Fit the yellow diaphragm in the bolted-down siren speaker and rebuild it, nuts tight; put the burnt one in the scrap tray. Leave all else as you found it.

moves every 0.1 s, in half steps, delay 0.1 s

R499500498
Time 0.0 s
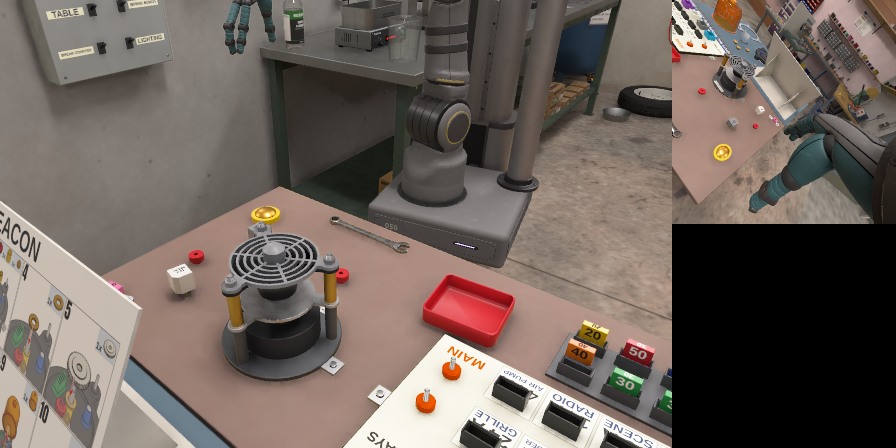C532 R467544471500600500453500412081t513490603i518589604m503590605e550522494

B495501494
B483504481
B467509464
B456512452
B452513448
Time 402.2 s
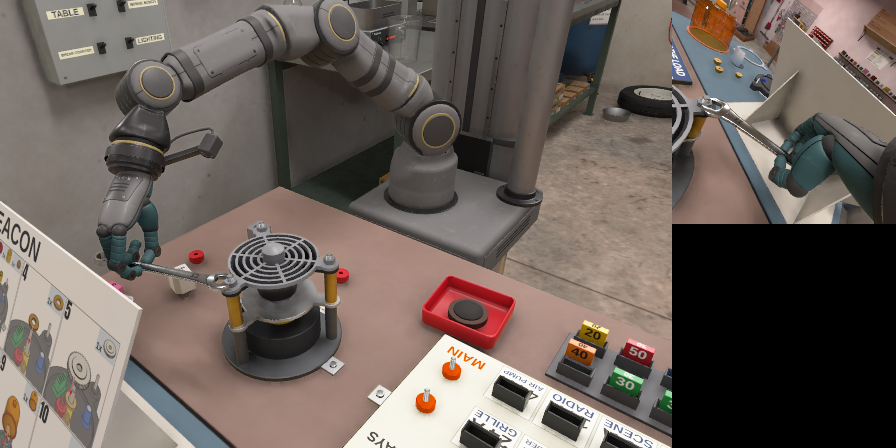C532 R445586363508598484474487404000t515529589i515547592m505528569e497538454

hold
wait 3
R507500501
R512500503500502500500
R517500514500516500500
R516500526500530500500
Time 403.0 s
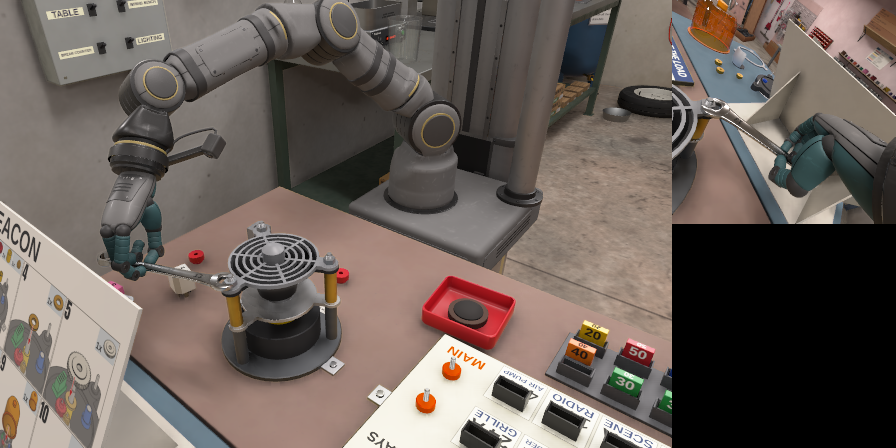C532 R446586363508598484474487405000t515529589i515547592m505528569e498537455

R516498537500542500500
R516498541500548500500
R519498542500550500500
R522498540500552500500
R524498540500552500500
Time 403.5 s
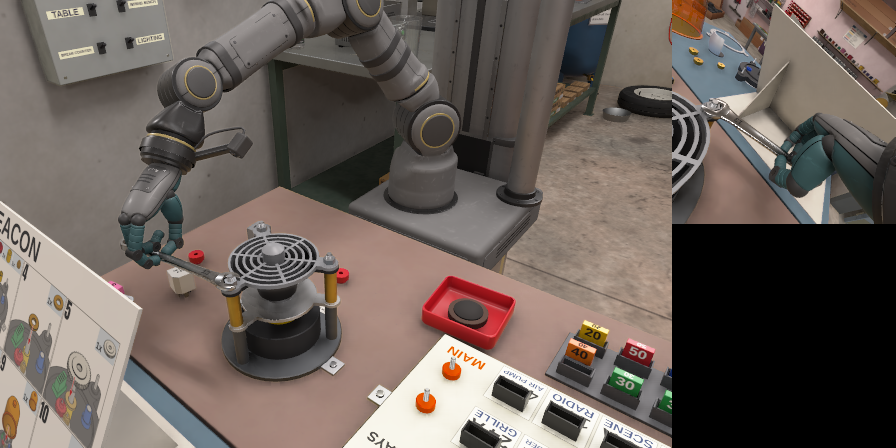C532 R449586369503598483450486414000t514529589i515547592m505528569e508528459

R528496538500552500500
R531496535500552500500
R532496534500552500500
R535494530500552500500
R537494529500552500500
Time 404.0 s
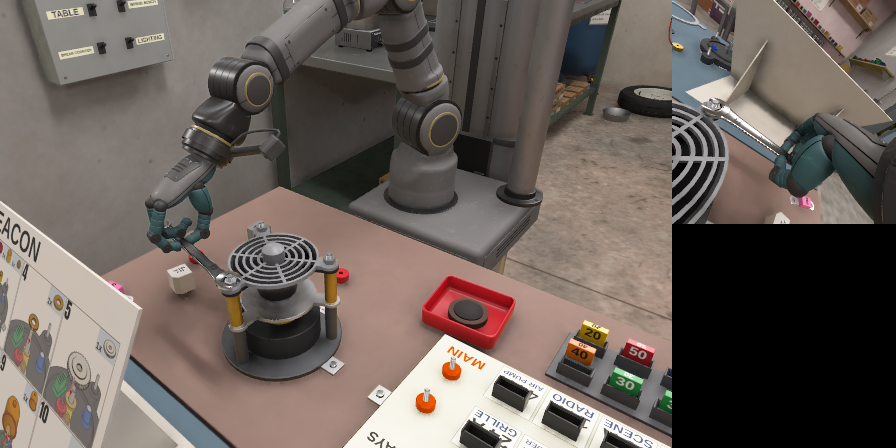C532 R454586376497598483424487436000t514529589i515547592m505528569e523520458

R537494525500552500500
R538494522501552502500
R539496520501552502500
R539496518501550502500
R529494511501536502500
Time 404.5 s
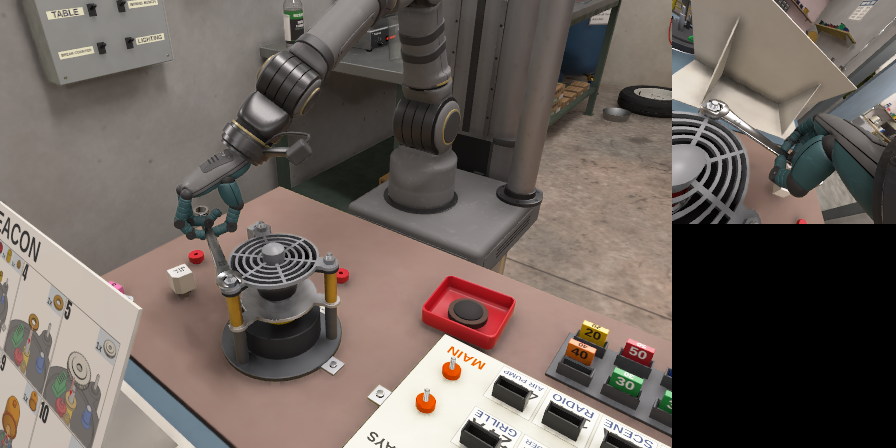C532 R461586381492599485407487466000t515529589i515547592m505528569e533518459

R518496507501522502500
hold
hold
hold
hold
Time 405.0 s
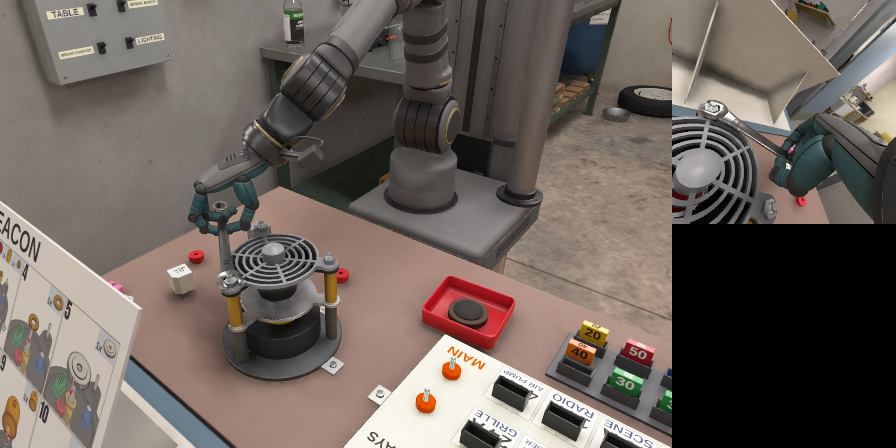C532 R464586382489598486403487482000t515530589i515547592m505528569e534518459

hold
R498500501500494500500
R493502499500488500500
R488502499500484500500
R486502498500484500500
R487500501500488500500
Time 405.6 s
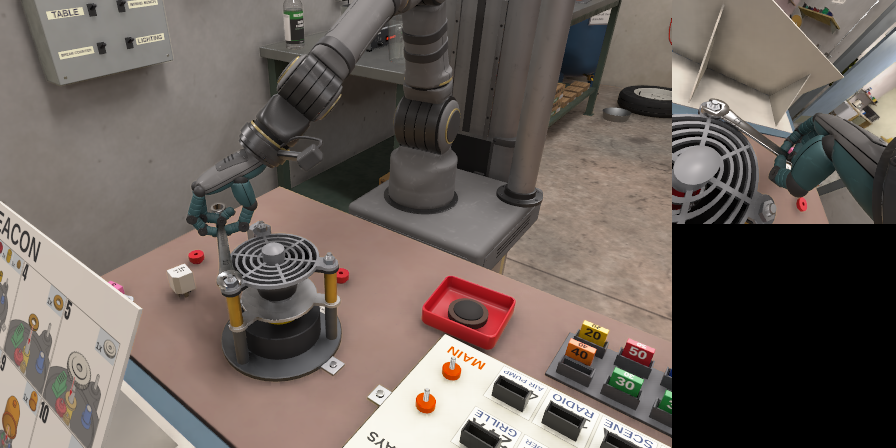C532 R464586382490598486404487476000t515529589i515547592m505528569e534518459

R489498505
R491498510500496500500
R491498515
hold
R495500509
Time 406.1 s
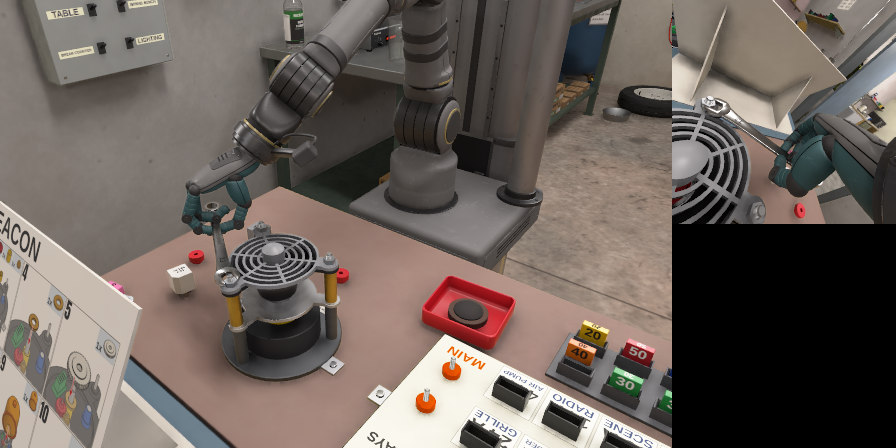C532 R462586383491598485405487472000t515529589i515547592m505528569e534518460

hold
hold
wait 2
R496498506
R492496512
R488494516
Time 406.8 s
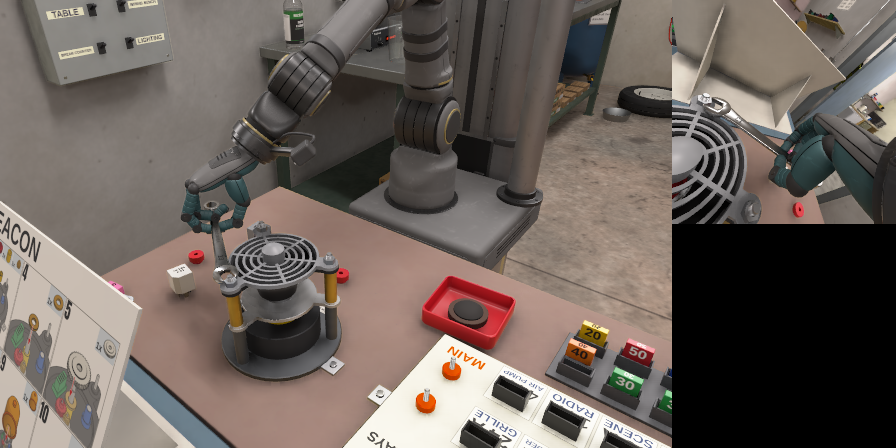C532 R462586384491598485405487472000t515529589i515547592m505528569e534518460

R484494518500498500500
R475496509500486500500
R465496496500472500500
R457498486500460500500
R452498480500456500500
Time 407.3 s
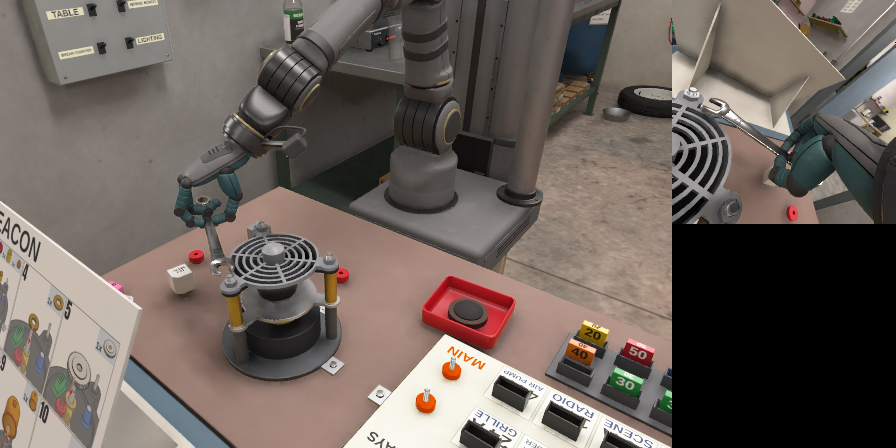C532 R458586386492599485407487467000t515529589i515547592m505528569e533518461

R452498475498454501500
R454496470498452501500
R457496467498452501500
R460496463498452501500
R462496460498452501500
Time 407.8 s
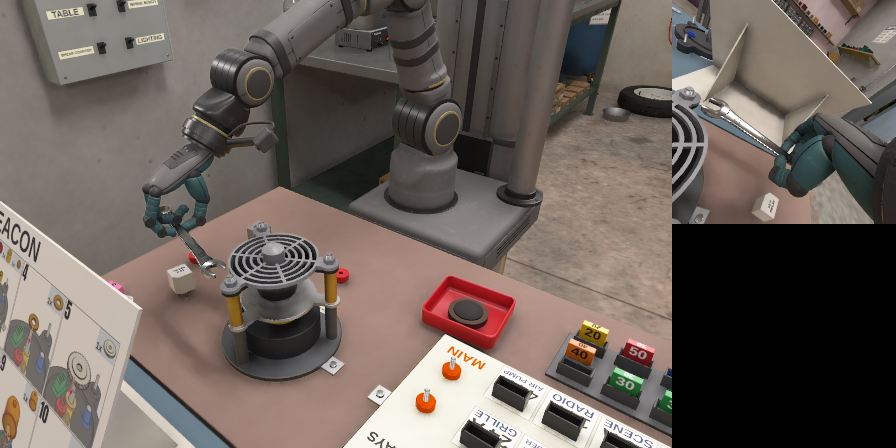C532 R450585381497599484421488440000t515529589i515547592m505528569e524520458

R466498458498452501500
R471498454498450501500
R474498452498452501500
R481498452498452501500
R483498451498452501500
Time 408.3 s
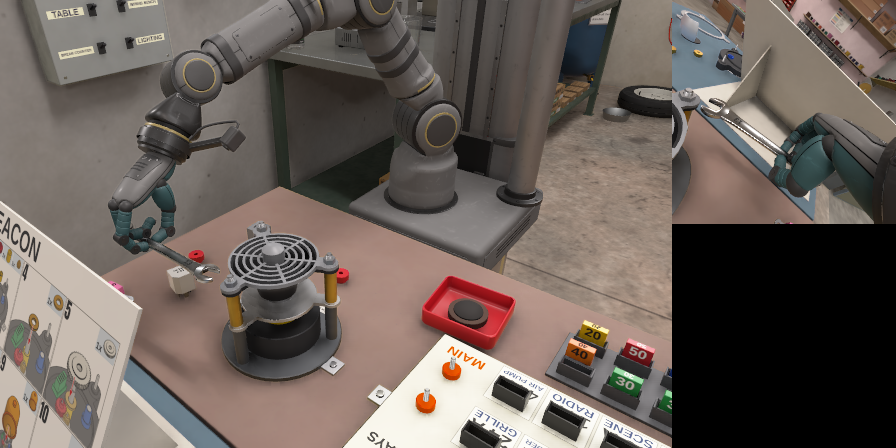C532 R444585372502599483444487418000t515529589i515547592m505528569e510527457

R487498451497454499500
R490498454497456499500
R494498468498468501500
R497500479
R499498492500492500500
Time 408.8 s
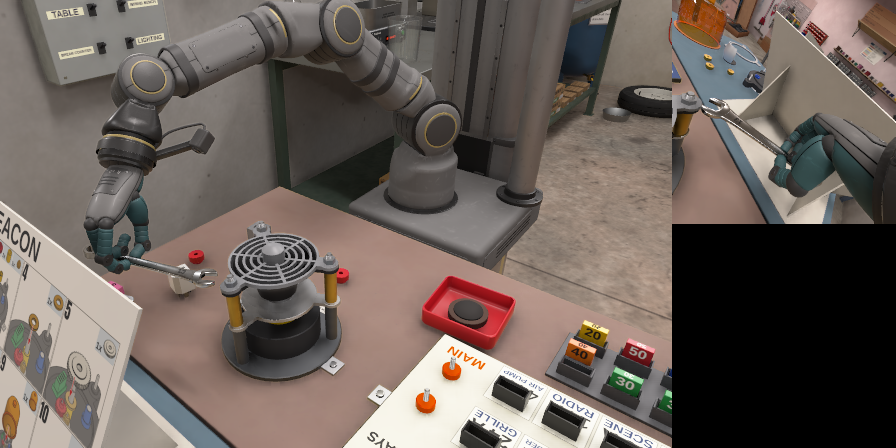C532 R442585363507598484471486405000t515529589i515547592m505528569e498538451

hold
hold
R500500500
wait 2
R506502499499498498500
R510506498499496498500
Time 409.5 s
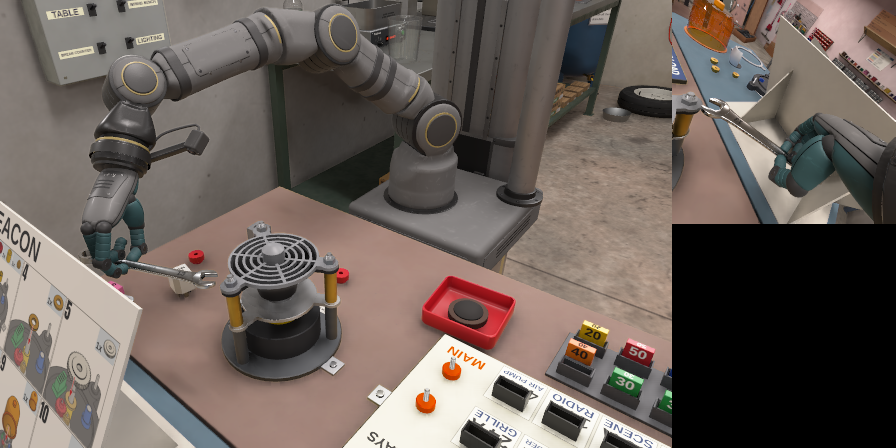C532 R441585362508598484475486404000t515529589i515547592m505528569e497540450

R514506498499494498500
R515504500
R515502500
R513502501
R509500500
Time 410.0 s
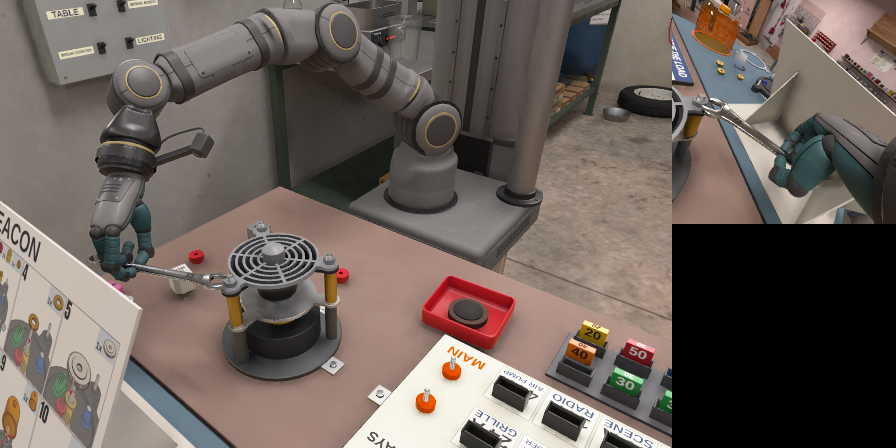C532 R444586362509598484477486404000t515529589i515547592m505528569e498539451

R507500501
hold
hold
hold
R500500500
hold
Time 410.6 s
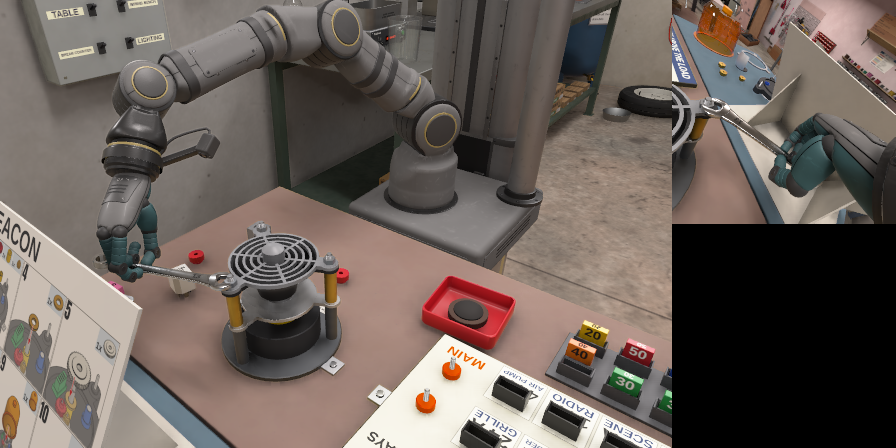C532 R445586362509598484477486404000t515529589i515547592m505528569e498538452

hold
R507500501
R512500503500502500500
R515500513500514500500
R513498525500528500500
R513498534500540500500
R513498538500544500500
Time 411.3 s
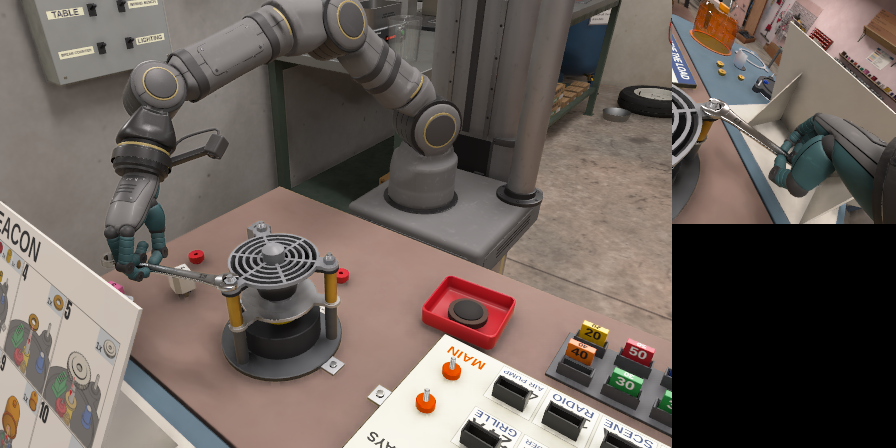C532 R447587363508598483472486405000t515529589i515547592m505528569e501535453

R516498541500546500500
R519498542500546500500
R520496541500548500500
R524496540502548499500
R526496539502548499500
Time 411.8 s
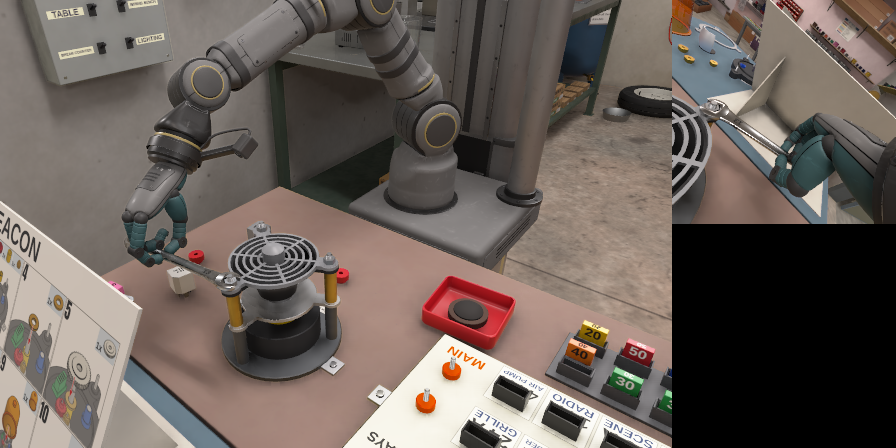C532 R450587370503598482445486418000t514530589i515548592m505528569e513525457

R530496537500546500500
R531496535500546500500
R532496532500544500500
R524496524500534500500
hold
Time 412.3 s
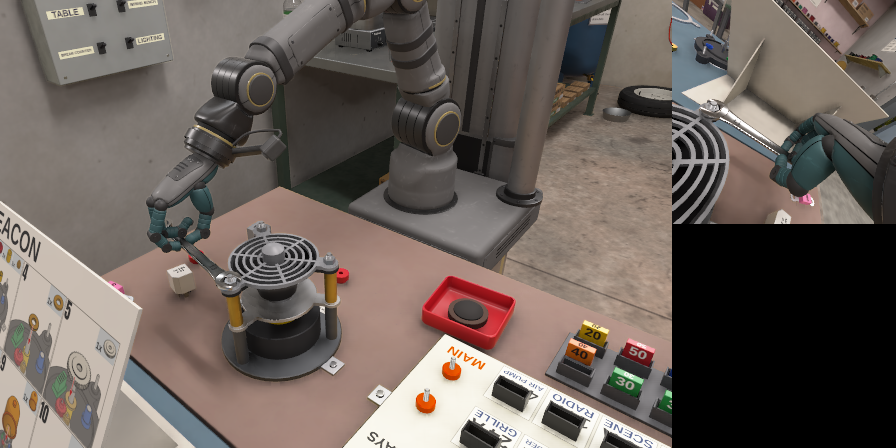C532 R454586376497598482422487439000t514531589i515549592m505528569e526520457

hold
hold
hold
hold
hold
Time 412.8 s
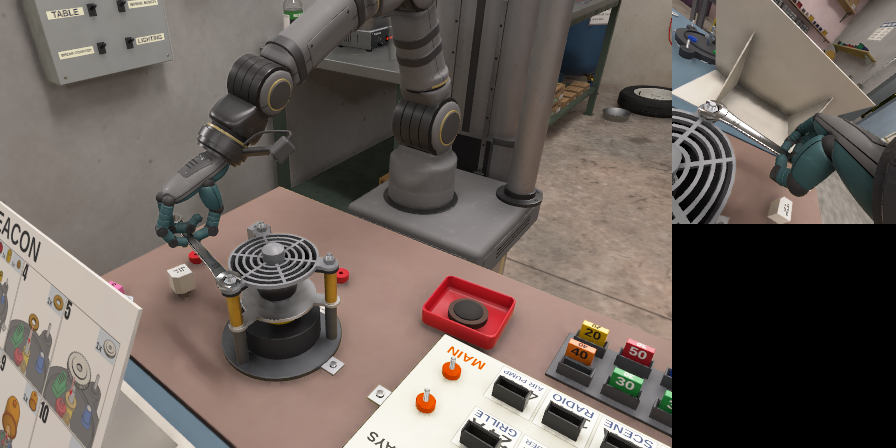C532 R456586377496598482417487446000t514531589i515549592m505528569e529519457

R499500503500492500500
R495500498500486500500
R490502493500480500500
R488500492500478500500
R487498495
R487498499
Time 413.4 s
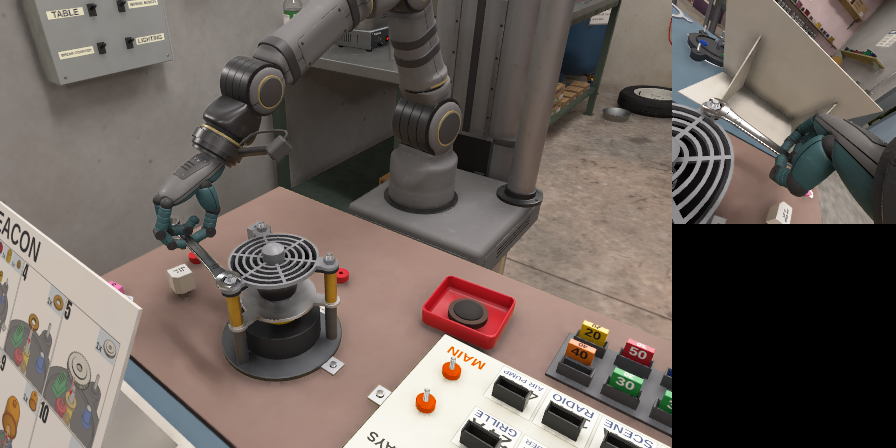C532 R455587376497598482422487439000t515531589i515548592m505528569e526520457

R487500506
R487500510
R489498509
hold
R495498504
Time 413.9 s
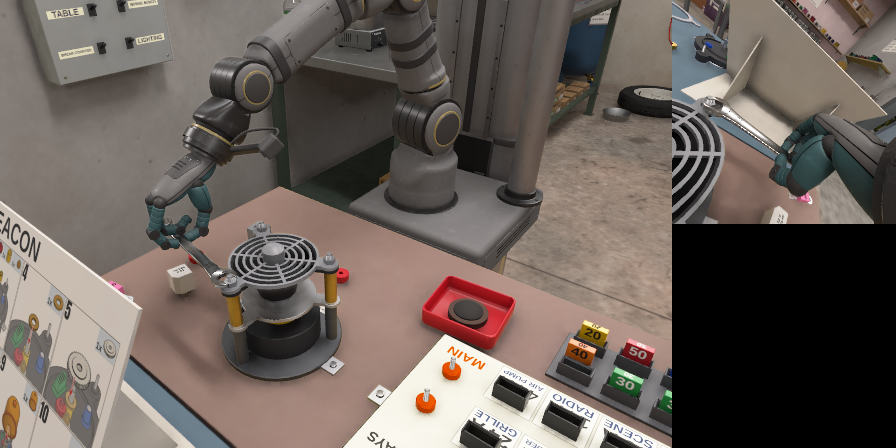C532 R453587377498598482424487436000t515531589i515548592m505528569e524520457

hold
hold
hold
R493498503
R486496508
R481494511
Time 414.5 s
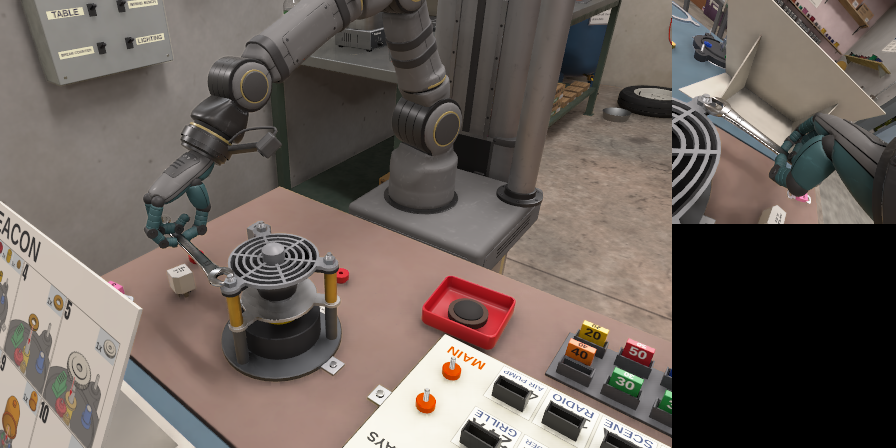C532 R452586378498598482424487436000t515531589i515548592m505528569e524520458

R482490513
R490474511
R507458510498504501500
R538448521498512501500
R571452532500524500500
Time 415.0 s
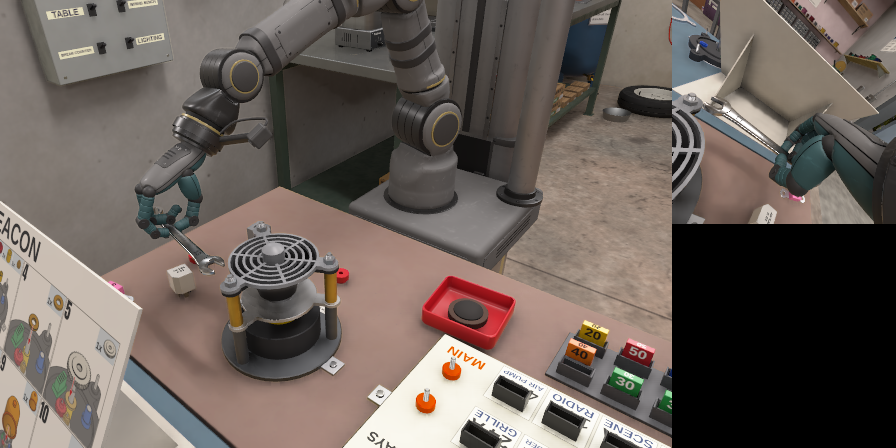C532 R450583380498598482424486436000t515531589i515548592m505528569e524520459

R598462544500532500500
R614474550500538500500
R620482554500540500500
R620488554500540500500
R615500552501538502500e593504557
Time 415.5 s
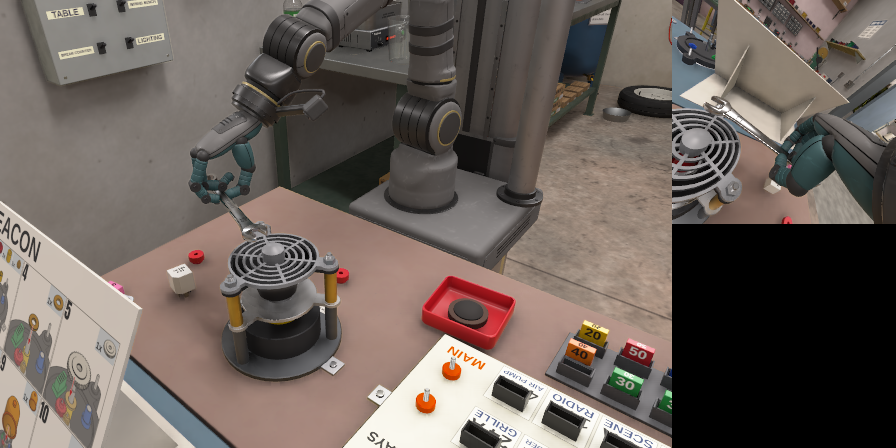C532 R467576387494598482413486453000t515531589i515548592m505528569e541516469

R604514548501536502500
R575530537501526502500
R547542523502516499500
R520546511502508499500
R508542503
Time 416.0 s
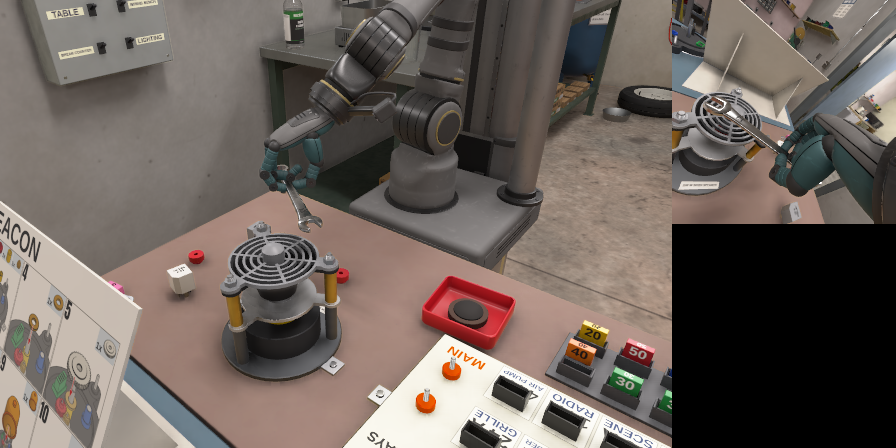C532 R486579396489598484405485472000t515531589i515548592m505528569e555517477

R503530501
R500518500
hold
hold
hold
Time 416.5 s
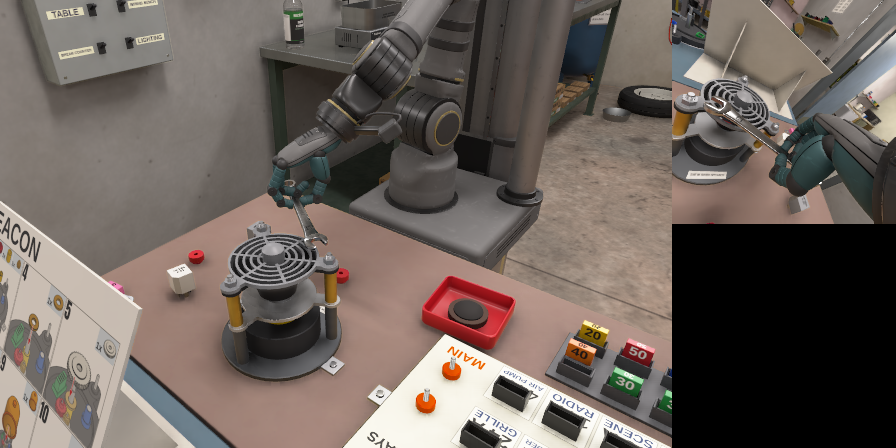C532 R487585396489598484405485473000t515531589i515548592m505528569e555517476

hold
hold
R500502496500500509500
R505506491500500515500
R505506491500500515500
R504504494500500511500
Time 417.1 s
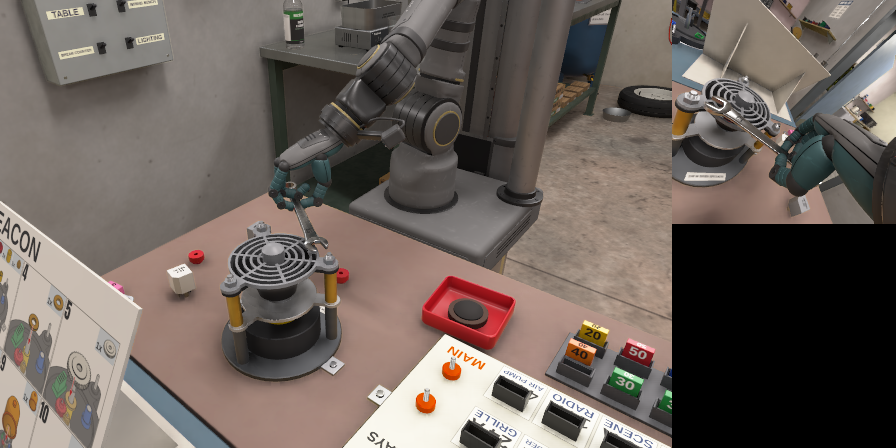C532 R487585396485598485406481473000t515531589i515548592m505528569e556517476

R501502497501500506500
hold
hold
hold
hold
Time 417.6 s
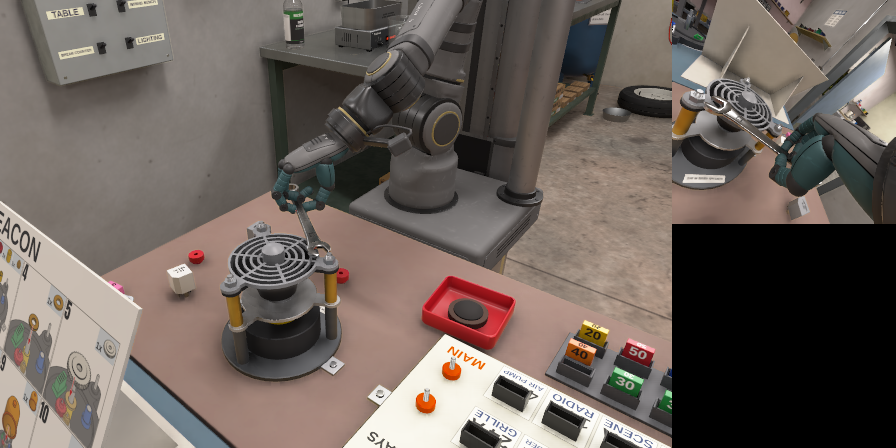C532 R488586395481597485406477473000t515531589i515548592m505528569e557517475

R500500500
R504500498
R505500496
R505502491
R504502489
R504502489
hold
